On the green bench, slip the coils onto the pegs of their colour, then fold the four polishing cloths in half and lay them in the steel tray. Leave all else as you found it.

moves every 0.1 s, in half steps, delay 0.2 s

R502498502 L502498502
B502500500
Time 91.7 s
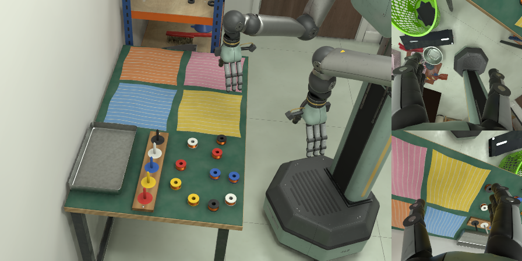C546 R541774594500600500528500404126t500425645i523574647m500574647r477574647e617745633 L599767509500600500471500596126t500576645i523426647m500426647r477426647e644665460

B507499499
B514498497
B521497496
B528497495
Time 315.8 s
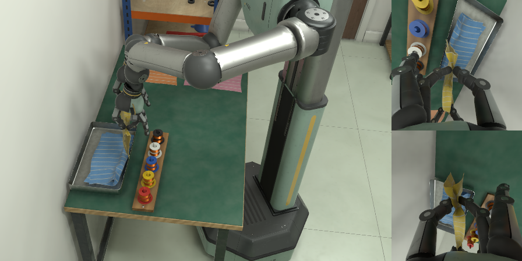C546 R446785569477597497596524518000t500490646i523584643m500507649r477587642e528760621 L449780527476597496404476483000t500501644i523422645m500483645r477421645e513681481

R487498485500506502500 L481498485500506502500
R480500475500510502500 L470500476500508502500
R474500466498514504500 L462500472500510504500
R469498462498514506500 L458500469500512504500
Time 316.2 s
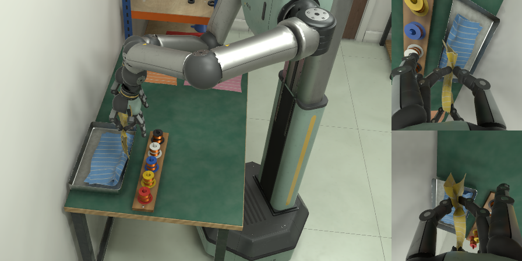C546 R444785567476597498596524515000t500490646i523584643m500507649r477587642e525759621 L446780525475597496404475486000t500501644i523422645m500483645r477421645e513681481

R469498462498514506500 L458500467500514504500
R471498462498514506500 L458498469498514504500
R472498464498514506500 L458498469498512504500
R472500466498516506500 L458498469500512506500
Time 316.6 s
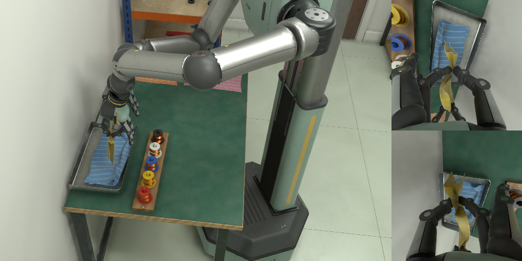C546 R436785557471596500596529503000t500490646i523584643m500507649r477587642e514754618 L435780517472596499404472497000t500501644i523422645m500483645r477421645e513681481

R474502470498514504500 L460500469500512506500
R476504473498510506500 L460500471500514506500
R481508479500508506500 L464504476500514506500
R483516489501504508500 L471510482500508506500
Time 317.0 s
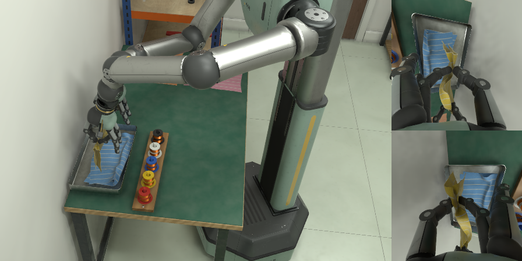C546 R429786550468595503594533493000t500490646i523584643m500507649r477587642e507749615 L425780510469595502405469506000t500501644i523422645m500483645r477421645e512682483

R488520495499502510500 L475516488501502508500
R490520501501500510500 L482520493501500510500
R490518501501498508500 L488522499501500510500
R488514503501500508500 L490518503501500510500
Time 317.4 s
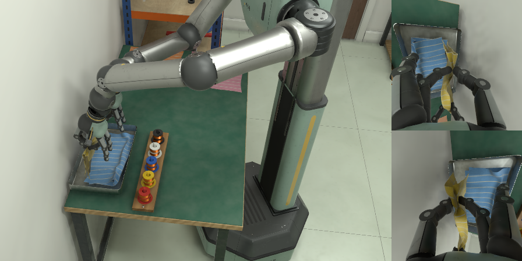C546 R426790548462592504592539491000t500490646i523584643m500507649r477587642e504747616 L419784507464593504407463509000t500501644i523422645m500483645r477421645e511686485

R488508503501500508500 L486512503501500512500
R486504503501500510500 L484506503501500512500
R484502505499500510500 L484502503501500510500i500501500
R484500505499500508500 L482500503501500510500
